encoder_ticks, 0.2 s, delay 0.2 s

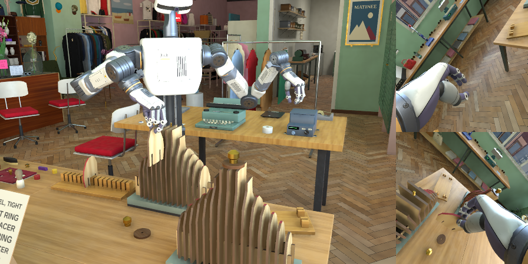R joints 70 31 -54 69 83 -75 -30, 674 -153 352, -1 0 -100, 51 86 -1, 2, tips 15 41 124, 22 59 125, 4 57 124, -10 40 66, -21 39 59. L joints -25 37 66 132 53 -100 11, 284 546 346, 0 0 -100, -88 -47 0, 23, tips 15 -28 124, 23 -66 126, 6 -66 125, -10 -40 66, -22 -39 60. Torso joints 814. Base. Camera 1807 -250 637, -94 20 -26, 21 98 -1
2848,2397,1438,2832,2987,1194,1708,2,15,41,124,22,59,125,4,57,124,-10,40,66,-21,39,59,1759,2470,2803,3545,2646,909,2170,23,15,-28,124,23,-66,126,6,-66,125,-10,-40,66,-22,-39,60,814,0,0,2048

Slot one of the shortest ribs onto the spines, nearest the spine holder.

2885,2283,1417,2767,2942,1206,1759,0,15,48,122,21,56,124,4,53,122,-10,40,66,-21,39,59,1760,2470,2804,3545,2647,909,2170,23,15,-27,125,23,-66,126,6,-66,125,-10,-40,67,-21,-39,60,814,0,0,2048
